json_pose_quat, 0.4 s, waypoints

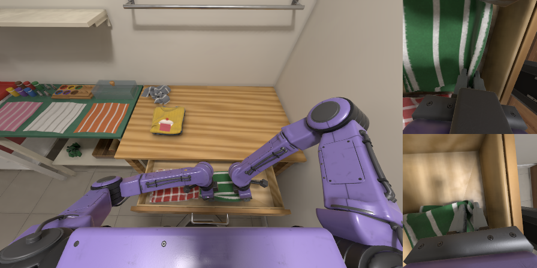R 270 -220 725, -22 -33 -92, -97 -1 23, 19. L 268 -49 725, -23 -22 -95, -97 -1 23, 17. Base. Head 0 54. Camera 123 0 1460, 58 0 -81, 0 -100 0
{"right": {"position": [0.270, -0.220, 0.725], "rotation": [0.197, 0.708, -0.677, 0.034], "gripper": 0.019}, "left": {"position": [0.268, -0.049, 0.725], "rotation": [0.159, 0.712, -0.684, -0.006], "gripper": 0.017}, "base": [0.000, 0.000, 0.000], "head": [0.001, 0.951]}

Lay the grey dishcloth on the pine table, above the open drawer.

{"right": {"position": [0.262, -0.220, 0.731], "rotation": [0.184, 0.707, -0.681, 0.047], "gripper": 0.018}, "left": {"position": [0.260, -0.049, 0.731], "rotation": [0.147, 0.710, -0.688, 0.006], "gripper": 0.019}, "head": [0.003, 0.950]}
